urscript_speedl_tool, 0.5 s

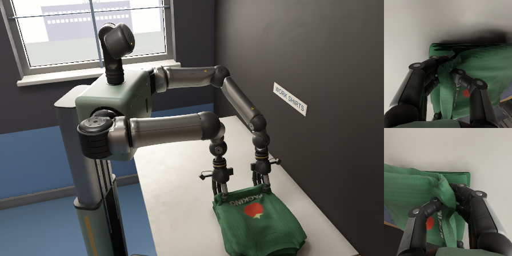R 112 987 1106, 8 96 -27, -27 28 92, 7, tips 0 -11 143, 23 8 146, 0 13 147, -23 9 146. L 301 988 1161, 7 96 -27, 26 -28 -93, 7, tips 0 9 143, 23 -7 145, 0 -16 147, -23 -10 145. Base. Camera 1874, -1 49 87, 100 2 0

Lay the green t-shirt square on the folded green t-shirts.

speedl(in_tool([0.002, 0.015, -0.007, -0.09, 0.00, 0.00]), a=5) # right
rq_move(208) # right
set_thumb([0.000, -0.033, 0.010]) # right
set_index([0.000, 0.020, 0.003]) # right
set_middle([0.000, 0.019, 0.002]) # right
set_ring([0.000, 0.018, 0.003]) # right
speedl(in_tool([-0.001, -0.016, -0.007, 0.09, 0.01, 0.00]), a=5) # left
rq_move(204) # left
set_thumb([0.000, 0.037, 0.009]) # left
set_index([0.000, -0.019, 0.004]) # left
set_middle([0.000, -0.018, 0.003]) # left
set_ring([0.000, -0.020, 0.004]) # left
set_base([0.000, 0.000, 0.000])
